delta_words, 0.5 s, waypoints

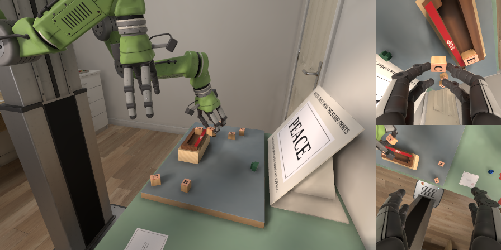R -104 148 490, 7 99 8, 3 7 -100, 126, tips 18 -74 147, 18 74 147, -18 74 147, -18 -74 147. L 98 321 719, 31 92 23, -59 0 81, 26, tips 18 21 147, 18 -21 147, -18 -16 146, -18 16 146. Base. Camera 1212, 0 40 91, 100 1 0

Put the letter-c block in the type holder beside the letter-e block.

R right 0 L left 50 up 9 away 32 ccw 33 close 15t500495498i500506498m500500499r500499499
